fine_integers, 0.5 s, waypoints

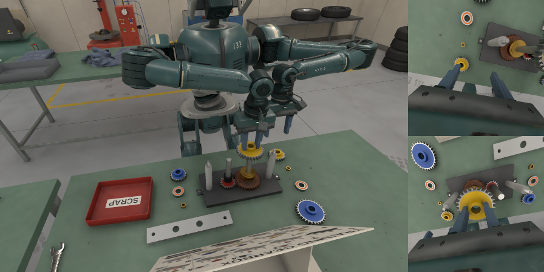R 408 21 998, 0 -1 -100, 1 -100 1, 34. L 329 158 965, 15 -1 -99, 0 -100 1, 69. Base. Camera 873 -216 1443, -77 14 -62, 21 98 -3
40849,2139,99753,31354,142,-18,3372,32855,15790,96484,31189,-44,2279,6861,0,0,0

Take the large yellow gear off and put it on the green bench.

45793,-14534,101801,31355,136,-16,25,40414,3216,98748,30185,-46,8194,6862,-11,-18,0
